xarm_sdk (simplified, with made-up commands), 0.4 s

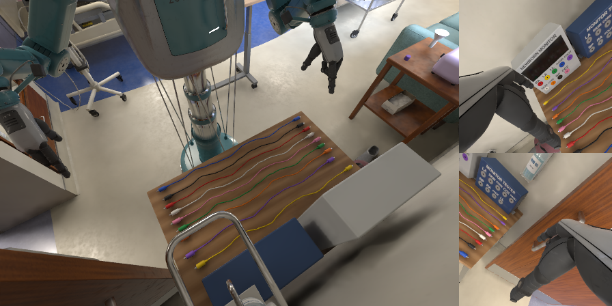R 293 -470 1149, 0 0 -100, 100 0 0, 72, tips 15 -12 123, 16 105 124, 6 44 74. L 421 232 1147, 0 0 -100, -100 0 0, 72, tips 15 12 123, 16 -105 124, 6 -44 74. Base. Camera 728 -239 1582, -45 24 -86, 51 86 -3
right.set_servo_cartesian([293.3, -469.7, 1149.0, -179.9, 0.0, 90.0])
right.set_gripper_position(636)
right.move_thumb(15.2, -12.3, 123.0)
right.move_index(15.6, 105.3, 123.8)
right.move_middle(6.1, 43.9, 74.4)
left.set_servo_cartesian([421.0, 232.0, 1147.0, 180.0, 0.0, -90.0])
left.set_gripper_position(636)
left.move_thumb(15.2, 12.3, 123.0)
left.move_index(15.6, -105.4, 123.8)
left.move_middle(6.1, -43.8, 74.4)
base.move(0.0, 0.0, 0.0)

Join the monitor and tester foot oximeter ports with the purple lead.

right.set_servo_cartesian([293.4, -469.7, 1109.5, -180.0, 0.0, 90.0])
right.set_gripper_position(637)
right.move_thumb(15.0, -12.0, 123.1)
right.move_index(15.9, 105.6, 124.2)
right.move_middle(6.1, 43.9, 74.3)
left.set_servo_cartesian([421.0, 232.0, 1106.9, 180.0, 0.0, -90.0])
left.set_gripper_position(637)
left.move_thumb(15.1, 12.0, 123.1)
left.move_index(15.9, -105.7, 124.2)
left.move_middle(6.1, -43.8, 74.2)
base.move(-0.2, 0.2, 0.0)
